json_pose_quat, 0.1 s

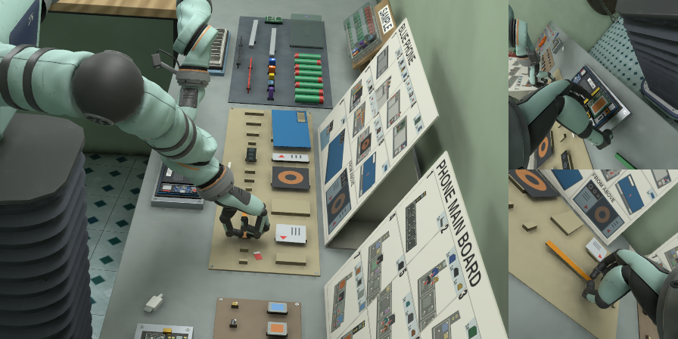R 515 -179 5, 0 1 -100, 100 -2 0, 0, tips 15 30 90, 16 46 91, 5 37 53. L 381 77 40, -1 14 -99, -1 99 14, 45, tips 12 -1 101, 12 -81 103, 5 -36 62. Base. Camera 530 -1356 853, -1 86 -52, 100 4 5
{"right": {"position": [0.515, -0.179, 0.005], "rotation": [0.003, -0.713, -0.702, -0.004], "gripper": 0.000, "thumb": [0.015, 0.030, 0.090], "index": [0.016, 0.046, 0.091], "middle": [0.005, 0.037, 0.053]}, "left": {"position": [0.381, 0.077, 0.040], "rotation": [0.005, 0.004, -0.998, -0.069], "gripper": 0.045, "thumb": [0.012, -0.001, 0.101], "index": [0.012, -0.081, 0.103], "middle": [0.005, -0.036, 0.062]}, "base": [0.000, 0.000, 0.000]}

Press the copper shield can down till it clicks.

{"right": {"thumb": [0.016, 0.035, 0.087], "index": [0.017, 0.041, 0.088]}, "left": {"gripper": 0.060, "thumb": [0.013, 0.011, 0.104], "index": [0.013, -0.089, 0.104], "middle": [0.005, -0.037, 0.062]}}
